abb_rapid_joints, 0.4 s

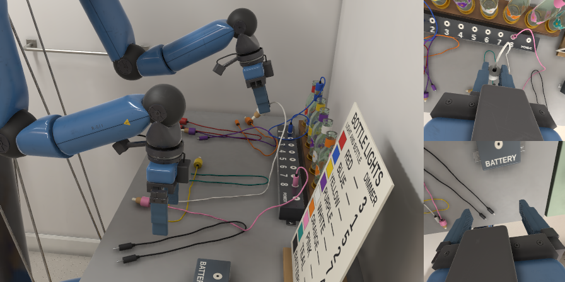R joints 6 0 114 0 -113 -6, 420 -251 157, 0 0 -100, 0 -100 0, 94. L joints -6 19 100 -2 -101 6, 597 167 233, 32 0 -95, 1 -100 0, 23. Torso joints 767. Base. Camera 582 -996 675, -9 90 -43, 99 12 3
T_ROB_R: MoveAbsJ [6.1,-0.2,113.7,0.2,-113.4,-6.0], vmax, fine, tool0;
T_ROB_R: g_MoveTo 94.0;
T_ROB_L: MoveAbsJ [-6.2,19.2,100.4,-2.1,-101.2,5.8], vmax, fine, tool0;
T_ROB_L: g_MoveTo 23.2;
Set_torso [766.9];
Set_base [0.0,0.0,0.0];

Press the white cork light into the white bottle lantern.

T_ROB_L: MoveAbsJ [-2.0,24.4,92.6,-1.4,-82.7,2.0], vmax, fine, tool0;
T_ROB_L: g_MoveTo 0.0;
Set_base [0.1,0.1,0.0];
